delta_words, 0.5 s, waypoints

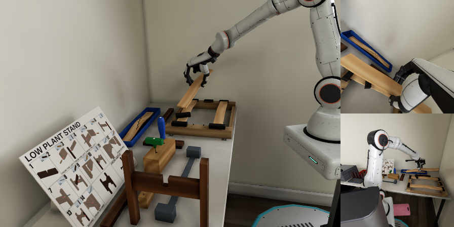R 128 367 1384, 1 95 30, -89 -13 44, 45, tips 20 33 176, 34 99 178, 9 99 178, -15 61 80, -31 59 73. Camera 614, -2 36 93, 100 5 0

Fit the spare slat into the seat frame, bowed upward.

R right 38 down 127 away 40 tipnear 14 ccw 13 tipleft 5 close 15t501520496i499490498m500490497r500501500l501500500
